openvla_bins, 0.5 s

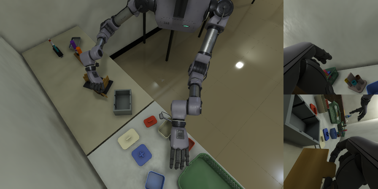R -304 -19 958, -28 87 41, 81 45 -39, 17, tips 16 23 108, 23 68 110, 5 44 66, -12 42 58, -28 39 53. L 144 282 673, -2 89 46, 11 -46 88, 96, tips 15 12 123, 26 -105 124, 5 -106 125, -16 -106 122, -40 -102 103. Base. Camera 996, -1 -48 -88

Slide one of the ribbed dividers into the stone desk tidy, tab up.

141 122 120 111 95 77 8 128 128 128 128 128 128 128 128 128 128 128 127 128 128 128 128 128 128 128 128 128 255 128 128 128 128 128 128 128 128 128 128 128 128 128 128 128 128 128 128
